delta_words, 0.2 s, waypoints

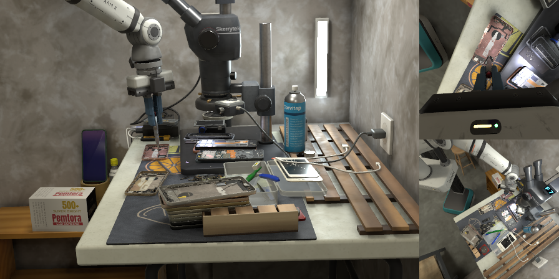R -151 351 1476, 6 100 0, 81 -5 58, 10. Camera 450, -1 27 96, 100 4 0

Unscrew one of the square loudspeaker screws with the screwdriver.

R right 1 up 3 tipnear 1 ccw 17 close 9
